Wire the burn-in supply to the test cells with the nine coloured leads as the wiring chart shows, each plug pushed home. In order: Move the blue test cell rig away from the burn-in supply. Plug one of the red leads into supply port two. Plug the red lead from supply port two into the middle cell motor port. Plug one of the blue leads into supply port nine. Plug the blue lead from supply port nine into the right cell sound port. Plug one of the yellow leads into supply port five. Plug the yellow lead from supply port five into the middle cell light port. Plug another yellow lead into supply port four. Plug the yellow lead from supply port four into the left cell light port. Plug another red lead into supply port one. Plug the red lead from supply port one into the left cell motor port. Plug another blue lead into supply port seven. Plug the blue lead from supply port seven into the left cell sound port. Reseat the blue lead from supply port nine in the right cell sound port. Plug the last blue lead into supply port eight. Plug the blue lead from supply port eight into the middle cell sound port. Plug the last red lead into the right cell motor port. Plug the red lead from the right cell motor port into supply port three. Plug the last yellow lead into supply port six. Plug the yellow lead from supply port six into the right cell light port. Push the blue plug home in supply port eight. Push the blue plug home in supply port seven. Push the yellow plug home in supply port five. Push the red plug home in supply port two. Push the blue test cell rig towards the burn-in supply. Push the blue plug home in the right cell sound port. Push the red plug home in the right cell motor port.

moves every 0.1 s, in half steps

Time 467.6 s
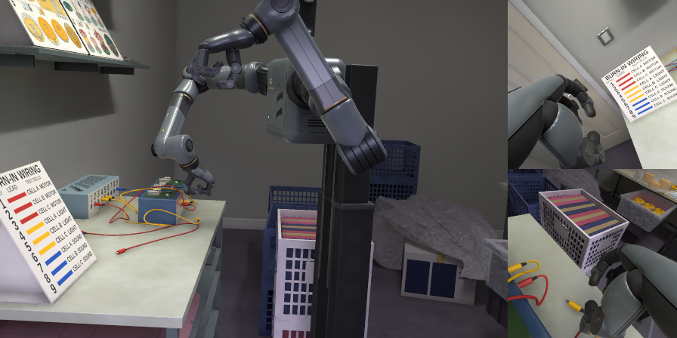C509 R457597704481594528591507540011t517527608i526565609m506544575r487540567e448496740 L478500534481598498598519511010t518472607i526435609m506456575r487460567e562530544

R520596492497528501500 L500500500
R513568495497520501500
R508534496497510501500
R502510497 L503500499
hold
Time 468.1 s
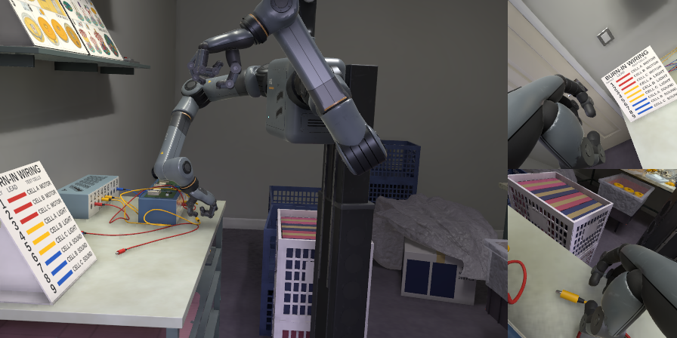C509 R460613702485594530596507525011t517527608i526565609m506544575r487540567e449507738 L478500534481598498598519511010t518472607i526435609m506456575r487460567e562530544

hold
R493506510500508500500
R488514521500514500500
R485520526500514500500
R487522523498514499500
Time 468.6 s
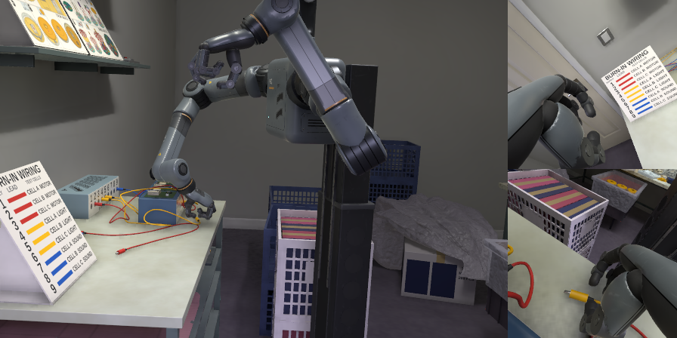C509 R458615706488594531598507518011t517527608i526565609m506544575r487540567e450508740 L478500534481598498598519511010t518472607i526435609m506456575r487460567e562530544

R494520513 L499500502
R498518506
R500510500
R499504497 L501500498
Rt500503500i500497500
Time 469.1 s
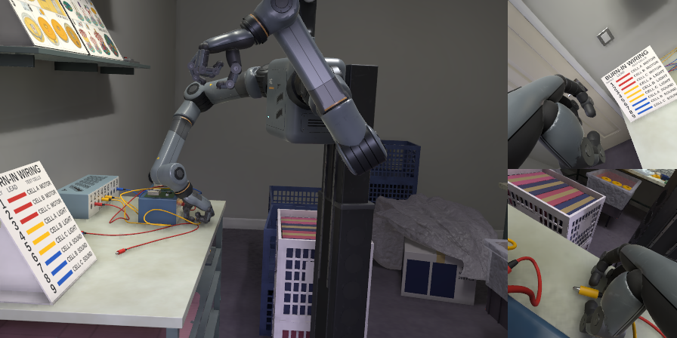C509 R457619707489595531599506514011t518528607i526565609m506544575r487540567e451510741 L478500534481598498598519511010t518472607i526435609m506456575r487460567e562530544

R500502500t500505500i500495500
hold
Ri500495500
Ri500495500
hold
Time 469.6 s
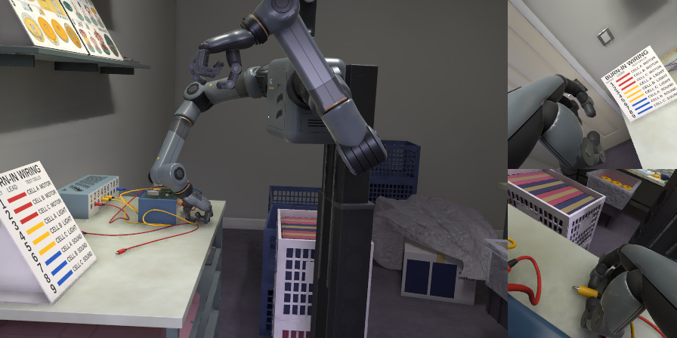C509 R457619707489595530599507514002t518532607i525558609m506544575r487540567e451510741 L478500534481598498598519511010t518472607i526435609m506456575r487460567e562530544

Rt500502500
Rt500499500
Rt500502499i500498498m500500497r500500497
hold
Rt500504499i500496498m500500497r500500497
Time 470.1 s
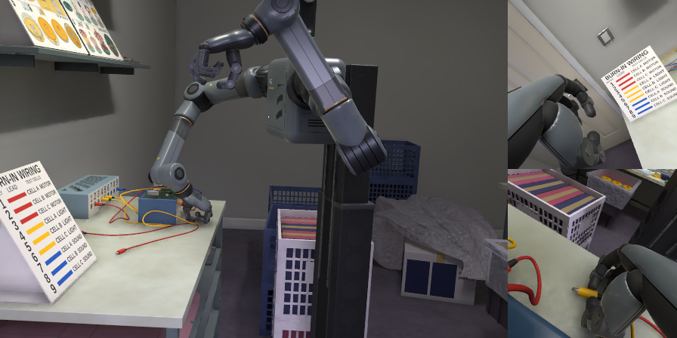C509 R457619707489595530599507514001t518533607i525557608m506544573r487540565e451510741 L478500534481598498598519511010t518472607i526435609m506456575r487460567e562530544

Rm500500497r500500497
R502500501m500500497r500500497
Ri500497499m500500497r500500497
Rm500500497r500500497
Rt501502499m500500497r500501498
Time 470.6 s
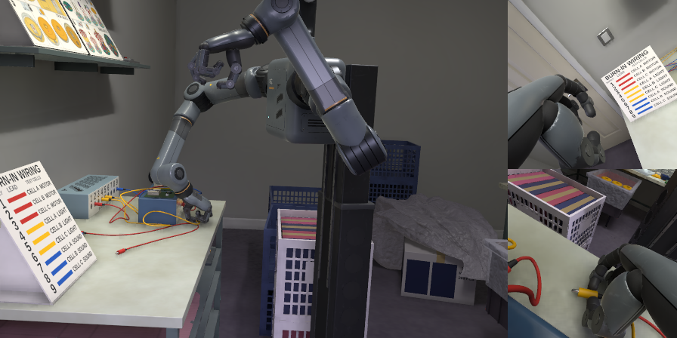C509 R457619707489595530599507514000t517533607i525556608m506544569r487540560e451510741 L478500534481598498598519511010t518472607i526435609m506456575r487460567e562530544

Rt501505498i500495498
Rm500500497r500501498
Rr500501498
Rt501506499i500495498m500501498
R500490500r500501499
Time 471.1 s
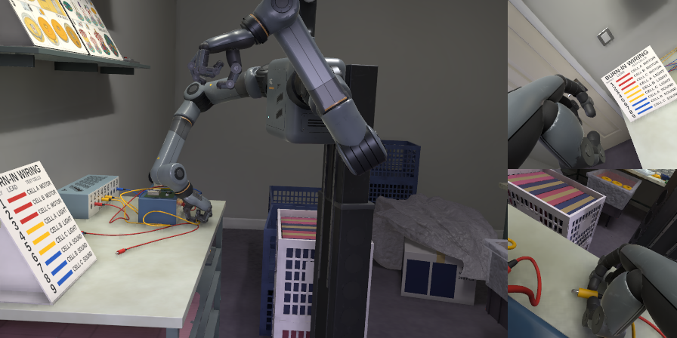C509 R457619707489595530599507514000t517534607i525555608m506544565r487542557e451510741 L478500534481598498598519511010t518472607i526435609m506456575r487460567e562530544

R500478500m500501499r500501499
R501464503502494501500
R503456507501482503500 L500498500
R506460509499466502500
R507468512499454502500
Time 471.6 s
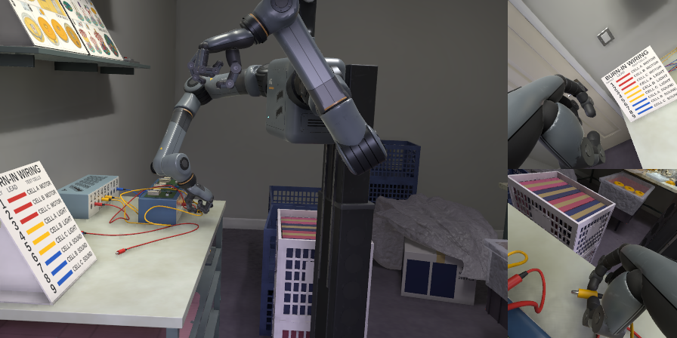C509 R458610709484595528596508528000t517534607i525556609m506545564r486543557e451503743 L478500534481598498598519511010t518472607i526435609m506456575r487460567e562530543

R507478512499448504500t502506497i500494496
R507486512499446504500t502505498i500494497e490472486
R506490509498446503500
R504494508498448503500t502506497i500493496
R505496506499446502500t502505498i500494497
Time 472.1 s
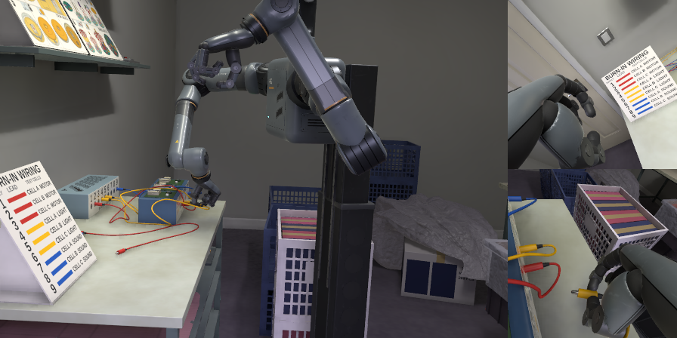C509 R459606711469594513570513570000t517534607i525555609m506545564r486543557e449496741 L478500534481598498598519511010t518472607i526435609m506456575r487460567e562530544

R504498505497446501500t502506497i500493496
R502502504496446502500i500494497
R501506503496448502500t502505498
R497512501497458501500
R491514499499470502500t502507497i500493496
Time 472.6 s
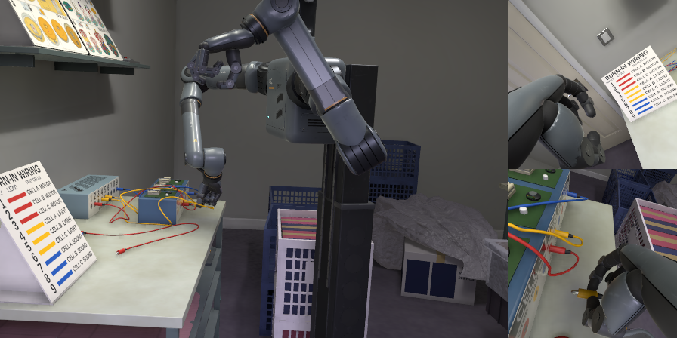C509 R459607711466594493529517594000t517534607i525555609m506545564r486543557e448494738 L478500534481598498598519511010t518472607i526435609m506456575r487460567e562530544

R494510498500484500500t501505498i499495497
R498502499500494500500
hold
hold
R492504502500506500500t502506497i499493496
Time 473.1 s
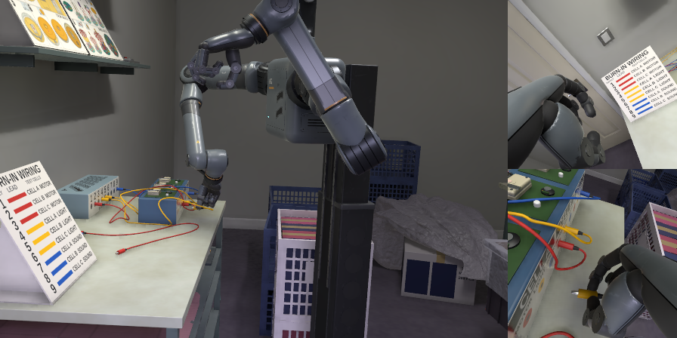C509 R458608711467594490521517596000t517534607i525555609m506545564r486543557e447494737 L478500534481598498598519511010t518472607i526435609m506456575r487460567e562530544

R480508501501512503500t502508496i499491495
R471510500501516503500t502509496
R468510500499516502500t502510496i499490495
R471506500499512502500t503510496
R478502500
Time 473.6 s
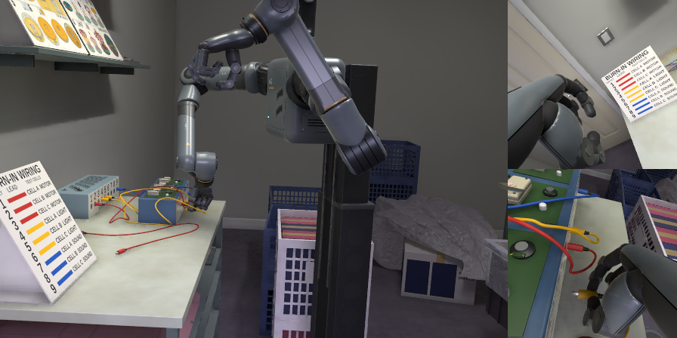C509 R451611711464593495533518593000t516534607i525554609m506545564r486543557e448495738 L478500534481598498598519511010t518472607i526435609m506456575r487460567e562530544

R488500499i499491494
hold
hold
hold
R496500499502504501500
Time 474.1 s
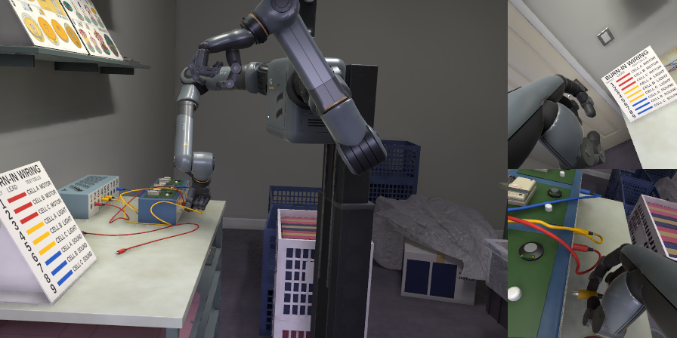C509 R450611711464593495533518593000t516534607i525554609m506545564r486543557e448495738 L478500534481598498598519511010t518472607i526435609m506456575r487460567e562530544

R491502499501506503500
R487502498499504502500
R486500500500502500500
R490498500
Rt504512495i499489493 L500500500
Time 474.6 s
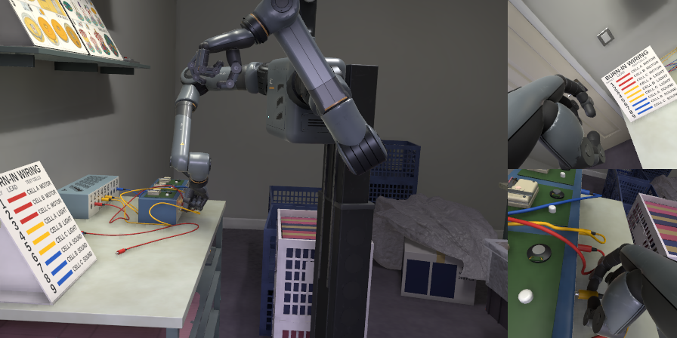C509 R447611711463593497536518592000t516534607i525554609m506545564r486543557e448495738 L478500534481598498598519511010t518472607i526435609m506456575r487460567e562530544

R494500498t505514493i499487491
Rt505516492i499485490
Rt506518490i499483488
Rt506520489i499482486
Rt506520488i499481485
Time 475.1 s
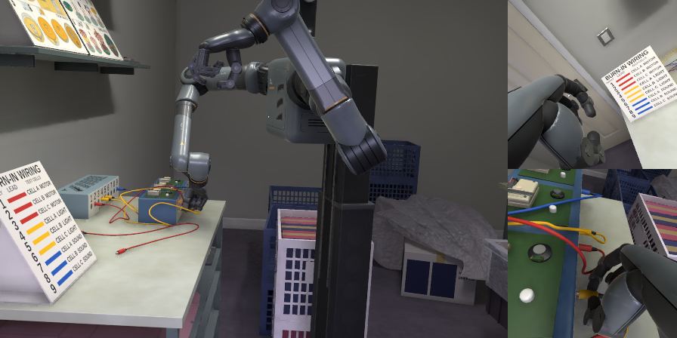C509 R447611710463593497536518592000t516535607i525555609m506545564r486543557e447496738 L478500534481598498598519511010t518472607i526435609m506456575r487460567e562530544

R493498500499500494500
R490496500498498489500
R487496498498498492500
R483498496
R479498495
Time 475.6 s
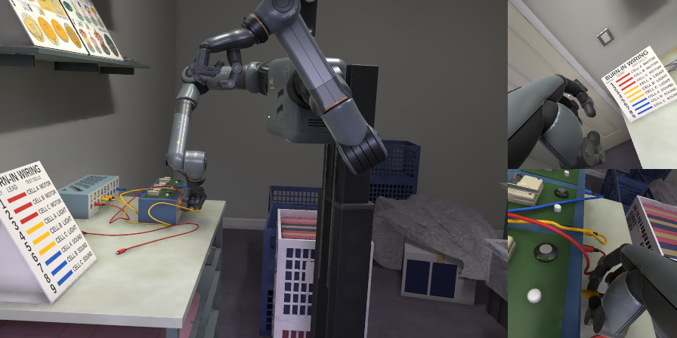C509 R446611710468595496537516592000t515536607i525555609m506545564r486543557e448495739 L479500534481598498598519511010t518472607i526435609m506456575r487460567e562530544

R475498495
R475498495
hold
R491500499t506520489i498480485e497494493
R497500501i498480486
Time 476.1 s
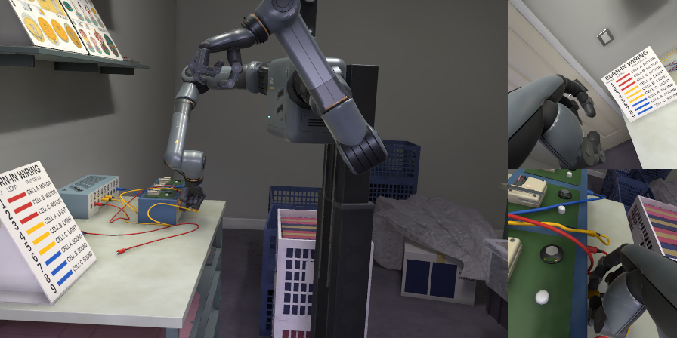C509 R445610711468595496537517592000t514536607i525555609m506545564r486543557e448494738 L479500534481598498598519511010t518472607i526435609m506456575r487460567e562530544

R500500500t505515492i499485489m500499502r500499502
Rt504505498i500496496m500499505r500499505
Rt503497500i500505499m500498509r500497507
R498500499t503495501i501506500m500499509r500498508 L499500502
Rt503495501i501506500m500500506
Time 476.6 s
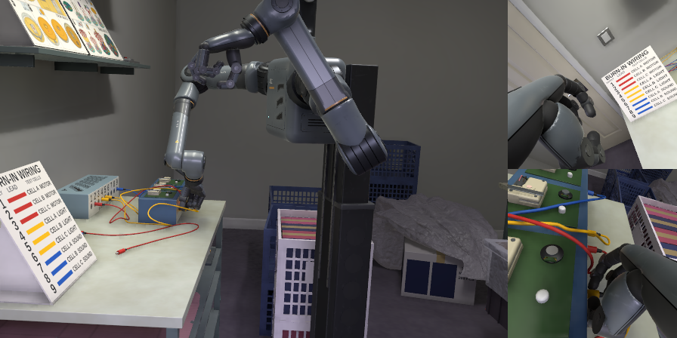C509 R445610710468595495536517592002t517533607i525560608m506543573r487540565e448494738 L478500534481598498598519511010t518472607i526435609m506456575r487460567e562530544

Rt502496501
Rt500499500i500501500
R502498501m500500501
R503488502t499501500
R504476501t499498500i500502500
